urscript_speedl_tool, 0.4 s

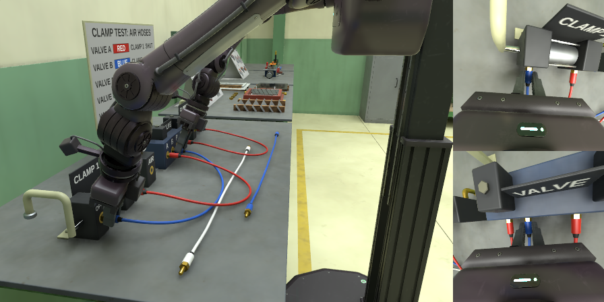R -144 336 1003, -40 90 -18, 18 26 95, 14. L -222 335 591, -30 91 30, 18 -26 95, 14. Base. Camera 382, 0 32 95, 100 0 0

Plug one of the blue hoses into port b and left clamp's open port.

speedl(in_tool([0.011, 0.001, 0.001, 0.00, -0.01, 0.00]), a=5) # right
rq_move(191) # right
speedl(in_tool([0.012, 0.000, 0.002, -0.01, 0.01, 0.02]), a=5) # left
rq_move(191) # left
set_base([0.000, 0.000, 0.000])
